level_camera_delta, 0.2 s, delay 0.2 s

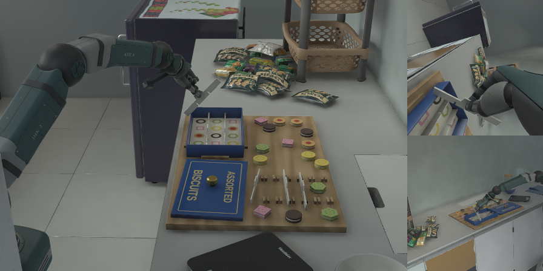R -26 652 1629, 54 84 11, 1 -14 99, 0, tips 15 41 125, 16 55 126, 6 45 64. Base. Camera 783, 0 44 90, 100 1 0

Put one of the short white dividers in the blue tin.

R540530498499500492500t501507498i501494497m500500500 B500500500
